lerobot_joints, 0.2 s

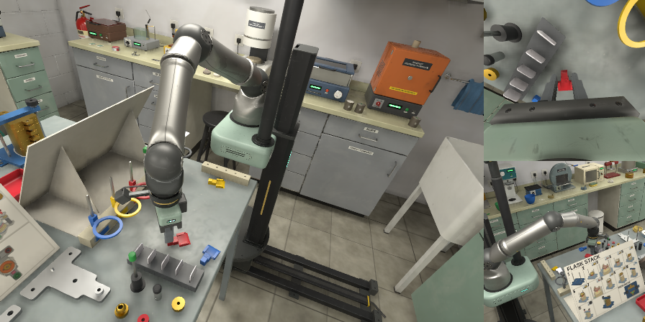R joints -67 59 40 75 -40 59 70, 48 634 47, 0 0 -100, 68 -73 -1, 26. Torso joints 569. Base. Camera -189 986 591, 18 -79 -58, -94 -32 14
{"j1.pos": -66.9, "j2.pos": 59.3, "j3.pos": 39.8, "j4.pos": 75.0, "j5.pos": -39.6, "j6.pos": 59.2, "j7.pos": 69.7, "grip.pos": 24, "t1.pos": 568.7, "forward.pos": 0.0, "left.pos": 0.0, "turn_left.pos": 0.0}

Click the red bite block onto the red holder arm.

{"j1.pos": -67.3, "j2.pos": 60.6, "j3.pos": 39.0, "j4.pos": 75.1, "j5.pos": -40.1, "j6.pos": 57.8, "j7.pos": 70.0, "grip.pos": 24, "t1.pos": 568.7, "forward.pos": -0.2, "left.pos": -0.1, "turn_left.pos": 0.0}
